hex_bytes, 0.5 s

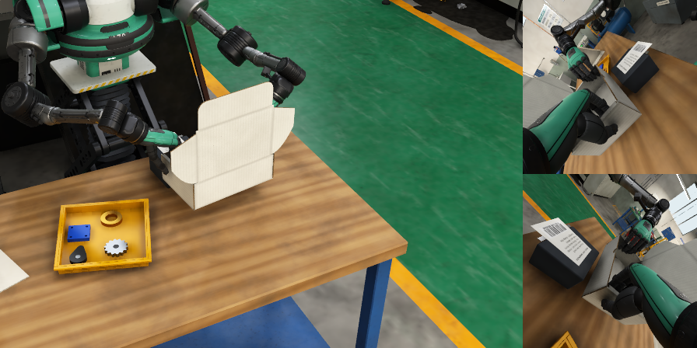R -210 1015 1468, 21 98 -7, 82 -13 56, 5, tips 15 34 124, 22 53 126, 3 54 125, -13 56 122, -28 58 109. L -11 1016 1589, -4 98 -21, 89 13 44, 5, tips 15 -36 124, 21 -57 125, 4 -56 124, -13 -53 121, -27 -55 109. Base. Camera 1973, 1 57 82, 100 -2 0

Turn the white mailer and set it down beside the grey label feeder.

8667B4A31800800800FFF800800800800800800800800800800800800800800800862850A2F800800800FFF800800800800800800800800800800800800800800800800800800
